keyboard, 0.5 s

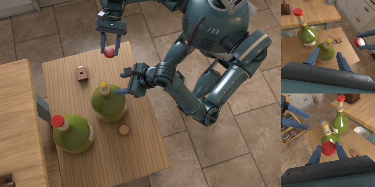R -115 809 494, -14 66 -74, -98 0 18, 44. L -64 799 351, -69 71 16, 23 1 97, 57. Base. Camera 1144, 1 93 36, 100 -1 0

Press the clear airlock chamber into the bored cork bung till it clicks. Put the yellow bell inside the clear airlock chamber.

R> a12 f1 s67 x9 L> d63 r12 s16
